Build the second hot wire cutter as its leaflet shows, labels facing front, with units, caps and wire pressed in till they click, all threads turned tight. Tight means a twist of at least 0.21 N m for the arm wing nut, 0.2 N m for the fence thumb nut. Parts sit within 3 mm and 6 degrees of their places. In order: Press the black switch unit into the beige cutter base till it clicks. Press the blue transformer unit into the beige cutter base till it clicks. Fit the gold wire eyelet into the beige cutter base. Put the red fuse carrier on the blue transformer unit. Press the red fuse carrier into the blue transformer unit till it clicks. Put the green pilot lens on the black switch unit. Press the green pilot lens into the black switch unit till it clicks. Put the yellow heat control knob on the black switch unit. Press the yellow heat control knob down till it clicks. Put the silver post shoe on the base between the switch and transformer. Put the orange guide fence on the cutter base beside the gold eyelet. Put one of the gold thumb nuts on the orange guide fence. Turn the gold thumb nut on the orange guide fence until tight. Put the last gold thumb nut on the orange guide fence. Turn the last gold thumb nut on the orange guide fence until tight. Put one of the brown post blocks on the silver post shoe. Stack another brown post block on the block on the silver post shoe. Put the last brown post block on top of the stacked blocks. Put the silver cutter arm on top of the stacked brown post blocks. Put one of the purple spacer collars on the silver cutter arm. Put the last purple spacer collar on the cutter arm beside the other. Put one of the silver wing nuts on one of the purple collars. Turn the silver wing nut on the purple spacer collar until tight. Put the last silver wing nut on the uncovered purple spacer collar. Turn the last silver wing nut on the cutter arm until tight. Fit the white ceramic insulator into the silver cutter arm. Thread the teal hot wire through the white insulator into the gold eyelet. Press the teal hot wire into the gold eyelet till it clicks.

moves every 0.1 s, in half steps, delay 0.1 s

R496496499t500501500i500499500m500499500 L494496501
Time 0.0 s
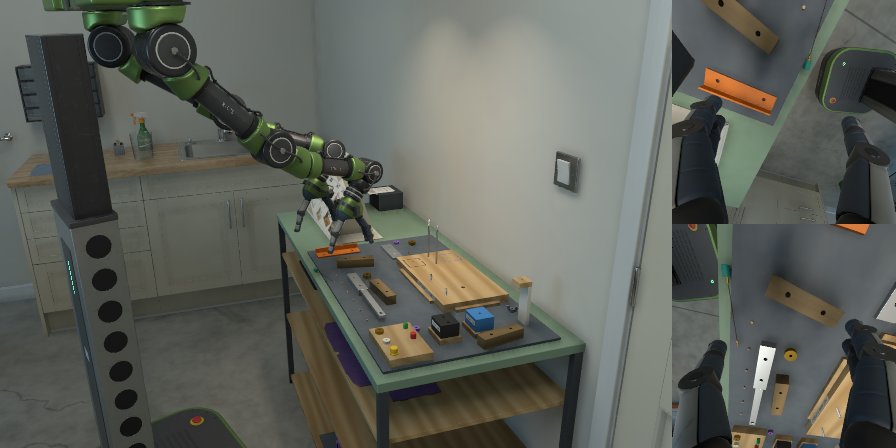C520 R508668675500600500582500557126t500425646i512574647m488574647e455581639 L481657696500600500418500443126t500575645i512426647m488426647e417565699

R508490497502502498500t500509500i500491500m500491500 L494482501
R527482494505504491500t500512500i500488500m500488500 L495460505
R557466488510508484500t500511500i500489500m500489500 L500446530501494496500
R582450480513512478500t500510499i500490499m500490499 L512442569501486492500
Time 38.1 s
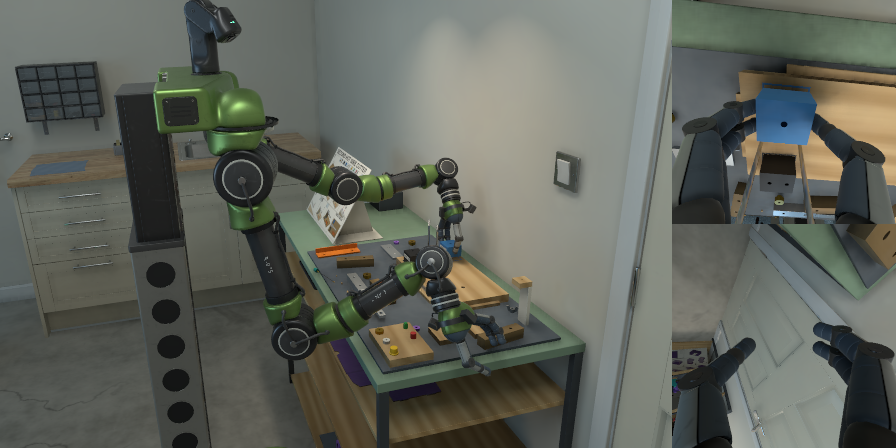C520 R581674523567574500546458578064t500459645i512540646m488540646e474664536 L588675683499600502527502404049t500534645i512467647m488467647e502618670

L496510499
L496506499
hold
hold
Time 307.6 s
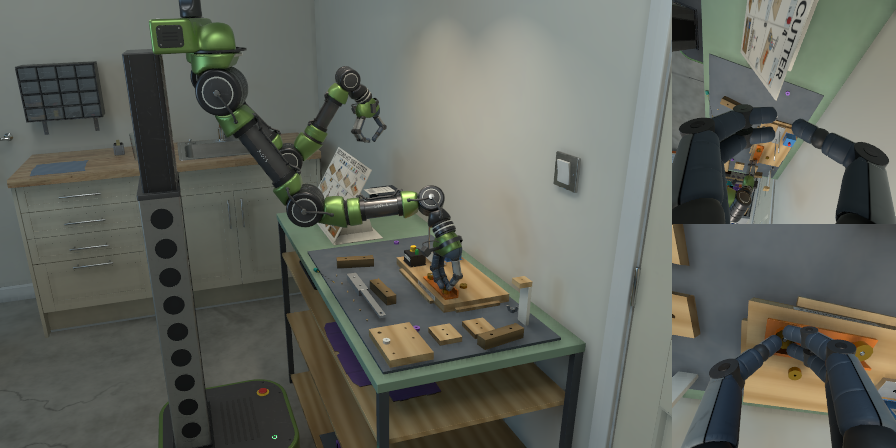C520 R573676616501600500454500589003t500489646i512507646m488510646e479621633 L528604755506599490586500551015t500516630i512485631m488484630e455615746

R496508499498630502500
R494508499498630502500i500505502
R493506497498622502500i500506503m500501502
R492496497498588502500i500507503
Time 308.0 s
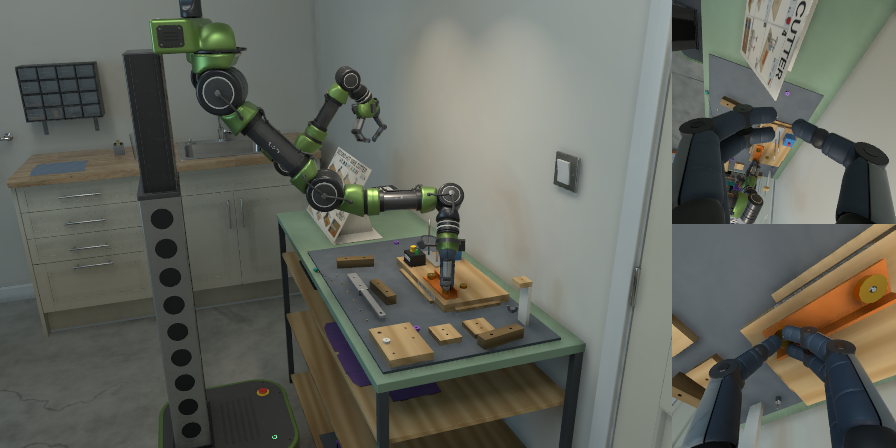C520 R574677617501600500528500596003t500489646i512507645m488509646e492610634 L529604756506599490586500551015t500516630i512485631m488484630e455615746

R492486497
R493486497i500507503m500501502
R496488499498506502500i500504501
Ri500498499m500500499
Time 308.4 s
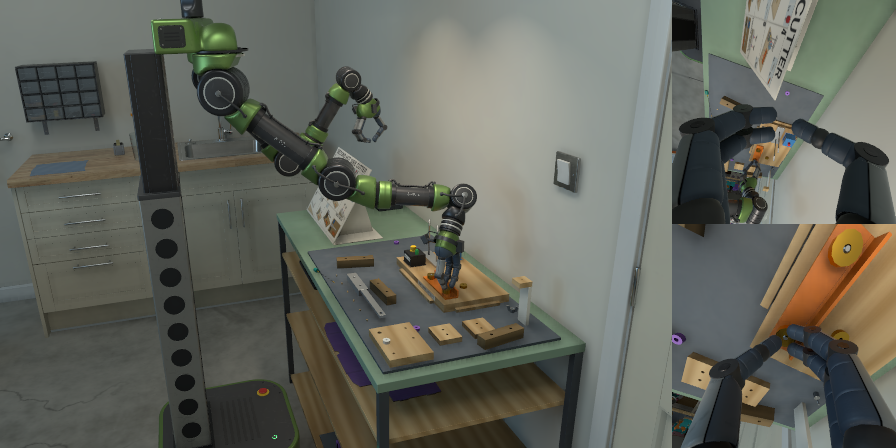C520 R573676616500600499562501579006t500489646i512513648m488511648e499603633 L529604755506599490586500551015t500516630i512485631m488484630e455615746

R494494501i500496498m500499499
hold
R496498501500492500500
R496500501500458500500
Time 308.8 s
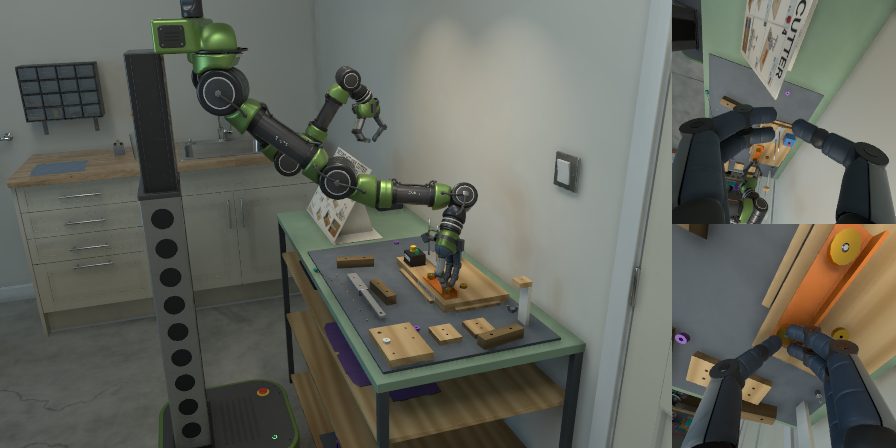C520 R573675616499600499562502578005t500489646i512511647m488510647e499602633 L529604755506599490586500551015t500516630i512485631m488484630e455615746

R496500503500418500500
R496500503500388500500
R496498501500378500500
R498496500498374498500
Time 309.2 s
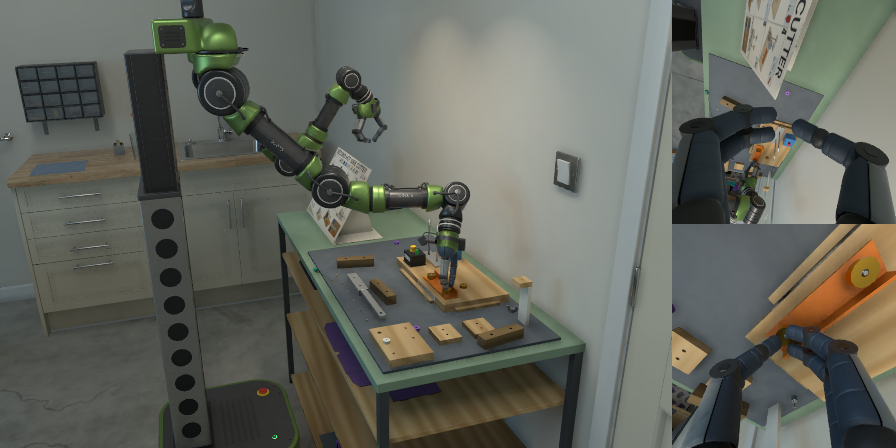C520 R573675616499600499528501596004t500489646i512510647m488510647e492610634 L529604755506599490586500551015t500516630i512485631m488484630e455615746

R498496500498374498500
R498498500500374498500
R498498500500374498500
R500498500500374498500
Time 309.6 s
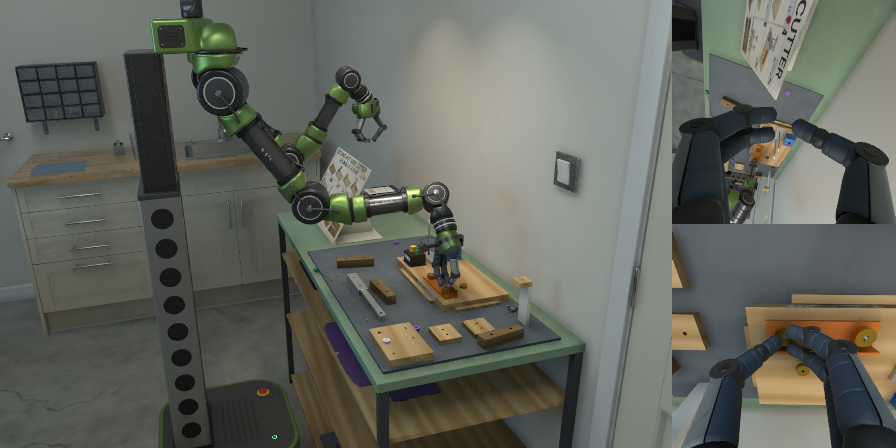C520 R573675617500600499454501589004t500489646i512510647m488510647e478621634 L529604755506599490586500551015t500516630i512485631m488484630e455615746

R500500502500382498500
R500508500500416498500
R498518500502464498500
R498518500502528498500
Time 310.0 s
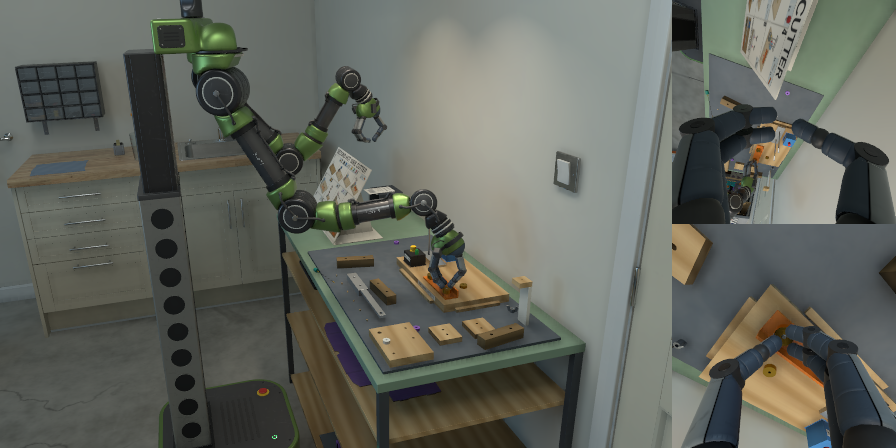C520 R574676617501600499408501539004t500489646i512510647m488510647e471625631 L529604755506599490586500551015t500516630i512485631m488484630e455615746

R496512501502580500500
R496512501500612500500
R498512500500626500500
R498512500498630500500
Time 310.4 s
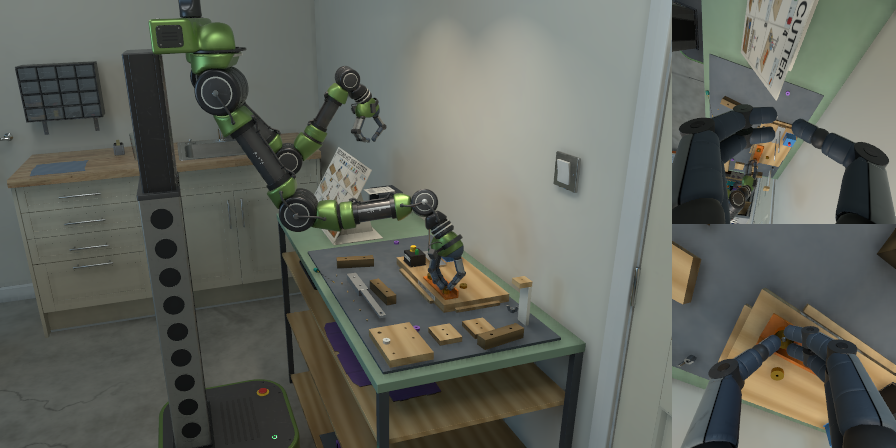C520 R573676616501600500425501566005t500488646i512509646m488510646e473624632 L528604755506599490586500551015t500516630i512485631m488484630e455615746

R498510498498630500500i500502501
R496510499498630502500i500503501
R496510499498630502500i500504502
R494510499498630502500t500502499
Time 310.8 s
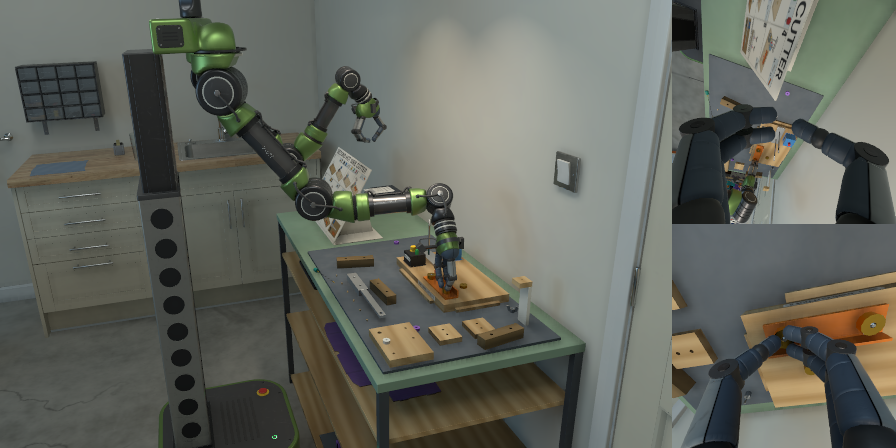C520 R573676617501600500491500600003t500488646i512508645m488509646e485616634 L529604756506599490586500551015t500516630i512485631m488484630e455615746

R492508497497622505500i500505502m500502502
R490498497497588505500
R491490495499540504500i500506503
R493488497498476502500t500503499i500505502
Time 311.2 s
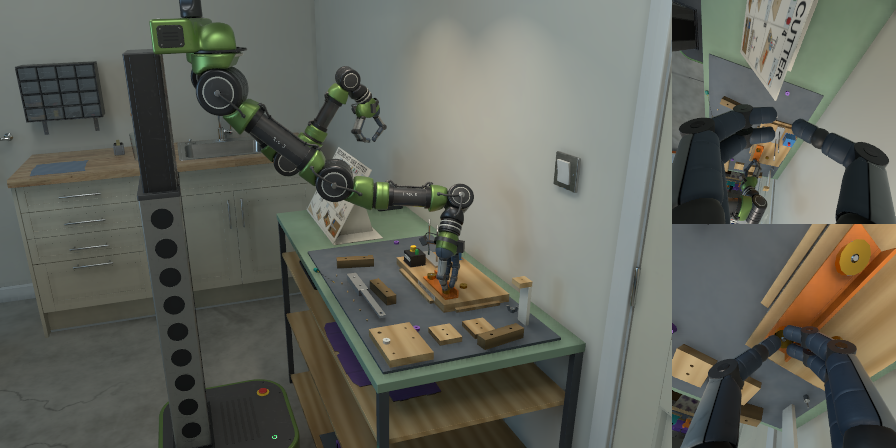C520 R573676617500600499556501583004t500488646i512509646m488510646e499603633 L529604756506599490586500551015t500516630i512485631m488484630e455615747

R495490497500424500500t500501500
R496492499500390500500t500499500i500499499
R496494501498378500500i500497499m500499499
R496496501498374498500
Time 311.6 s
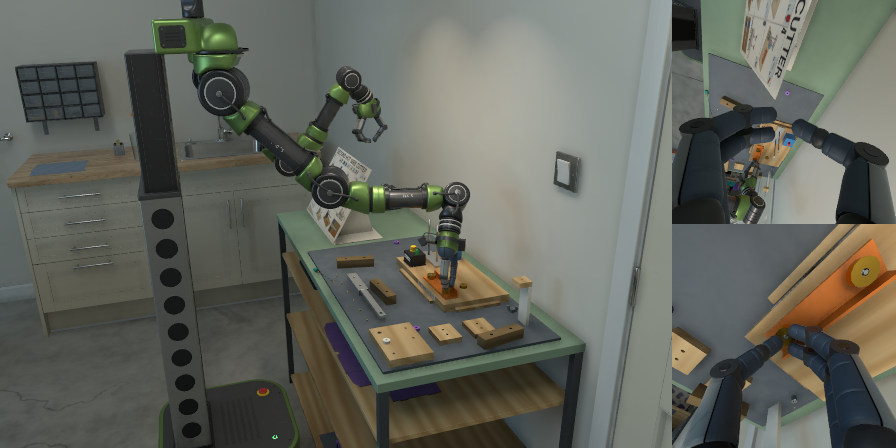C520 R573675616499600500528500596005t500490645i512513648m488511648e492610634 L529604755506599490586500551015t500516630i512485631m488484630e456615746

R498498500498374498500
R500498500498374498500
R500498500500374498500
R498498502500374498500
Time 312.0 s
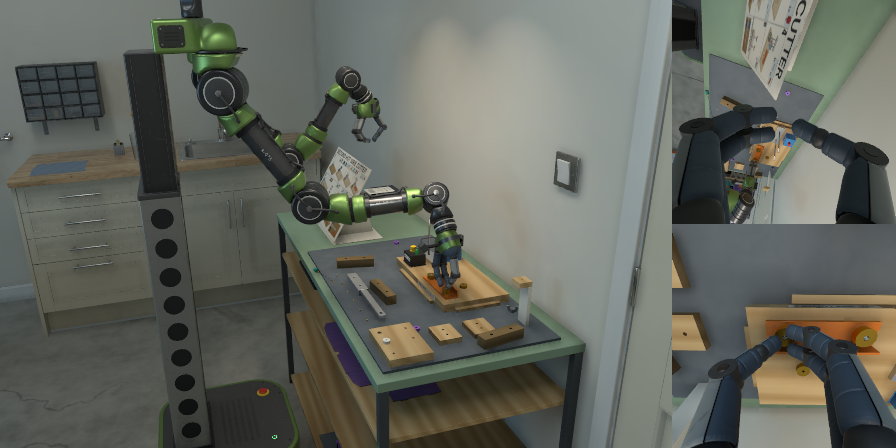C520 R573675617500600499454501589004t500489645i512511647m488510647e478621634 L529604755506599490586500551015t500516630i512485631m488484630e455615746

R498500500500382498500
R498508500500416498500
R500518500500464498500
R498518500502528500500
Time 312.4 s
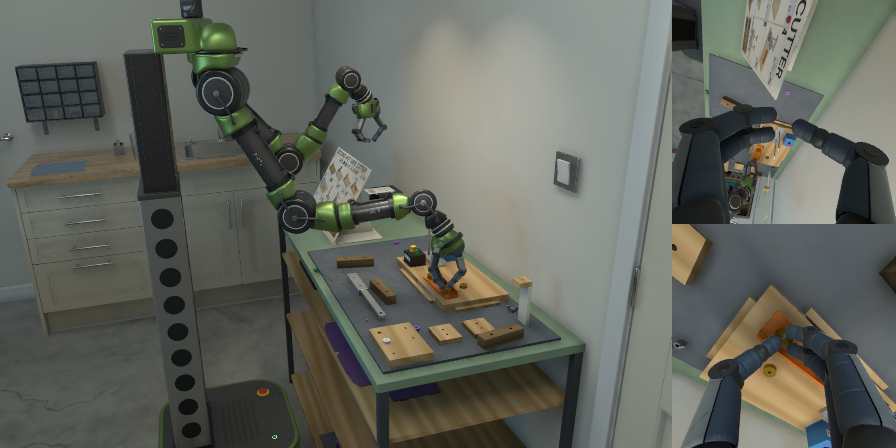C520 R574675617501600499408501540004t500489645i512510647m488510647e470625631 L529604755506599490586500551015t500516630i512485631m488484630e455615746

R496512501502580500500
R496512501502612500500
R496512501500626500500
R498510500498628500500
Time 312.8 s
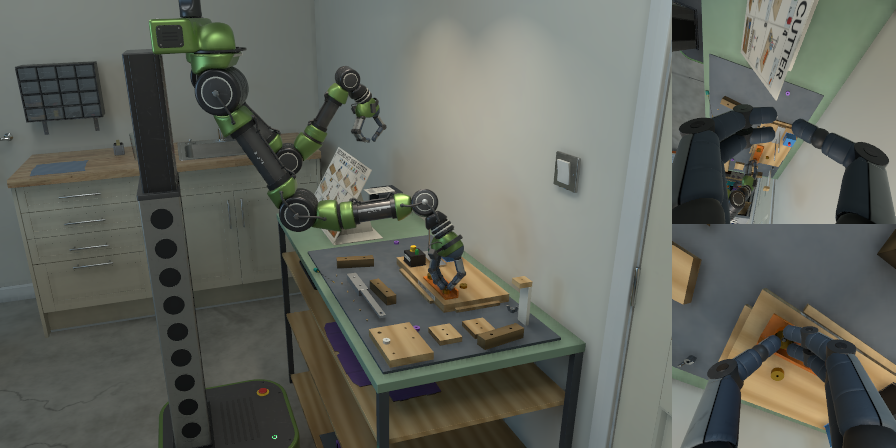C520 R573676616501600500425501566004t500488645i512507646m488510646e473624632 L528604755506599490586500551015t500516630i512485631m488484630e455615746

R498510498498630500500t500502500i500504501
R498510498498630500500i500505502
R496510499498630502500t500501500i500506502m500501502
R494510499498630502500t500501500i500507502
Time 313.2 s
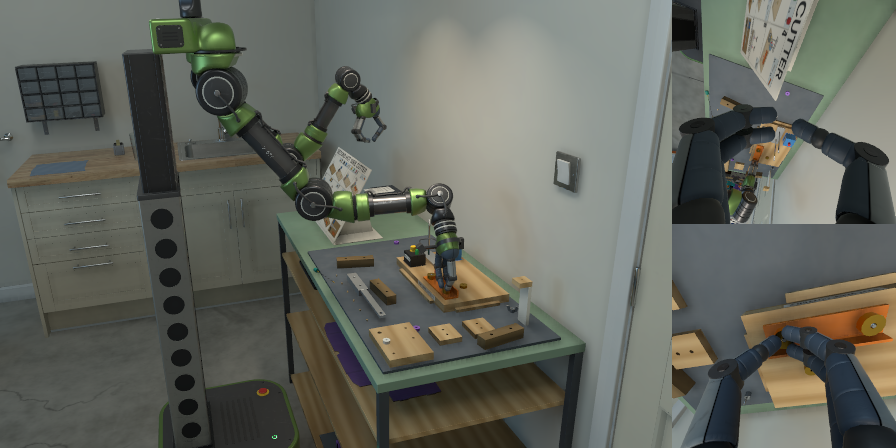C520 R573677617501600500491500600003t500488645i512507645m488509645e485616634 L528604756506599490586500551015t500516630i512485631m488484630e455615746

R492508499499622504500i500507503
R490498497497588505500i500507503m500502503
R492488497499540504500i500507503
R493488497498476502500t500502500
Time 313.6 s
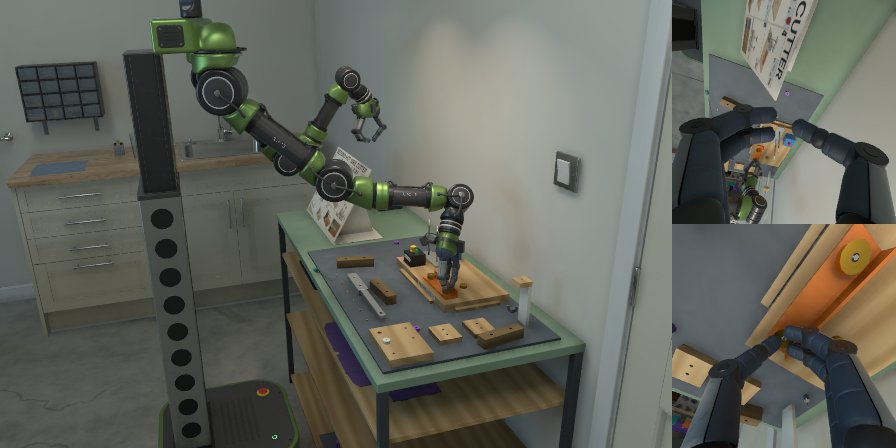C520 R573676617500600499556501583004t500488646i512509646m488510646e498603633 L529604756506599490586500551015t500516630i512485631m488484630e455615747

R495492497500424500500t500501500i500502501
R496494499498390500500t500499500i500497499m500499499
R494494501498378500500t500499500
R496494501498374500500i500496499
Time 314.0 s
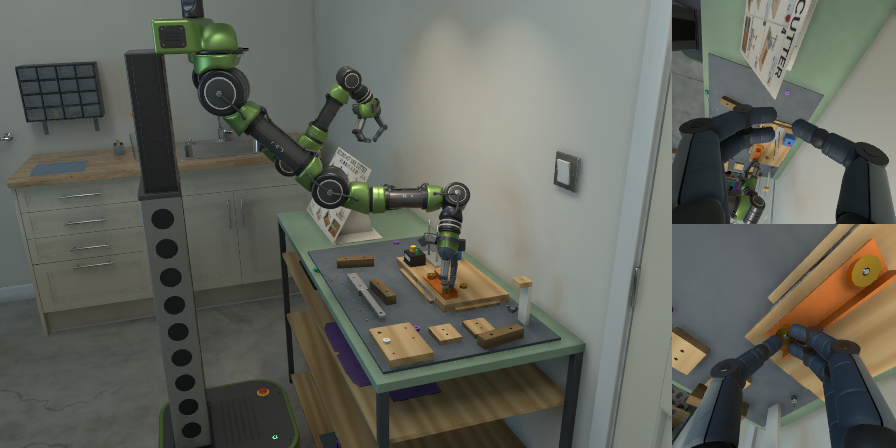C520 R573676616500600500528501596006t500490646i512514648m488511648e492610634 L529604755506599490586500551015t500516630i512485631m488484630e456615746

R498496500498374500500i500498499m500500499
R500498500500374498500
R500500500500374498500
R498498500500374498500
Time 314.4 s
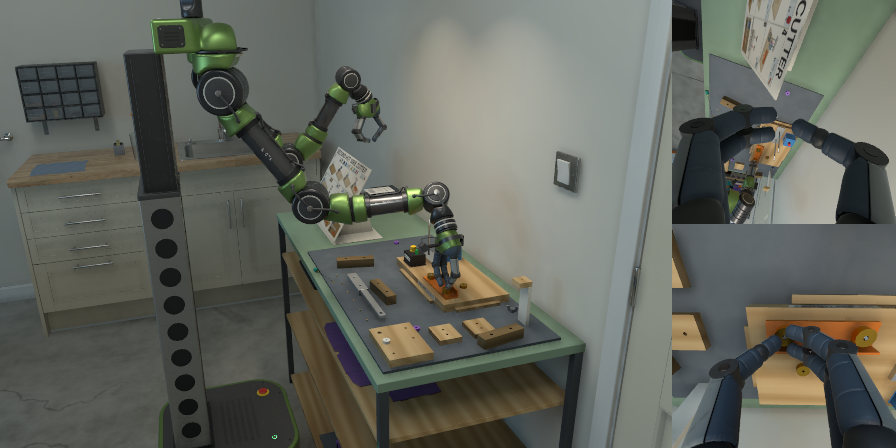C520 R573675617500600499454501589004t500489646i512510647m488510647e479621634 L529604755506599490586500551015t500516630i512485631m488484630e455615746

R498500500500382498500
R498508502499418496500
R498518500502462498500
R498516500502512498500
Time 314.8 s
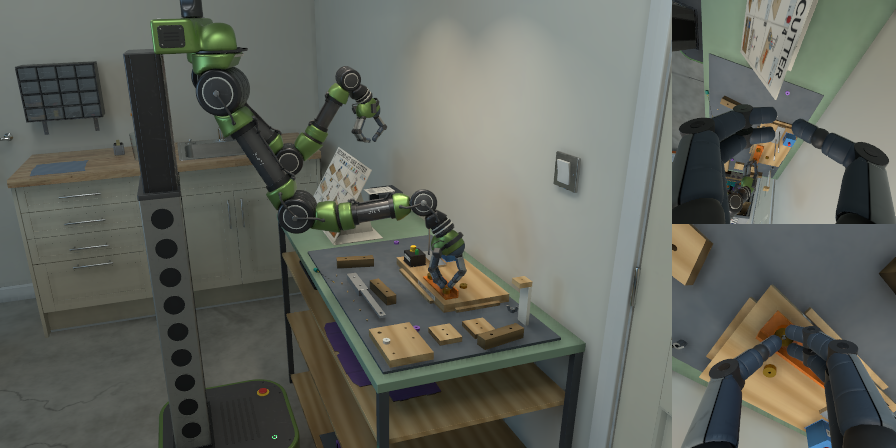C520 R574676617501600499408501540004t500489646i512510646m488510647e471625631 L529604755506599490586500551015t500516630i512485631m488484630e455615746

R496512501502548500500
R496512501500570500500
R498508500500574500500i500501501
R500498500500556500500
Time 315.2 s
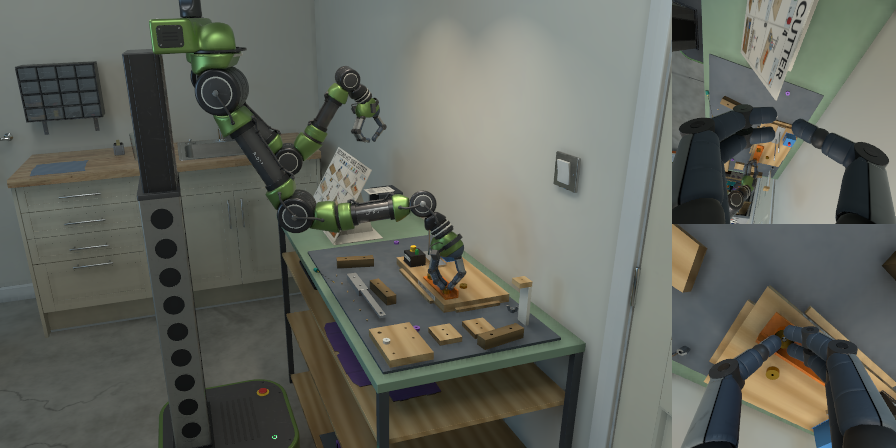C520 R573676616502600499416502555004t500488646i512508646m488510646e472625632 L528604755506599490586500551015t500516630i512485631m488484630e455615746

R498490500t500496500i500508502m500505502
R498486502500512502500t500489499i500517501m500513501
R494484503503504504500t500490500m500514501
Ri500508500m500508500
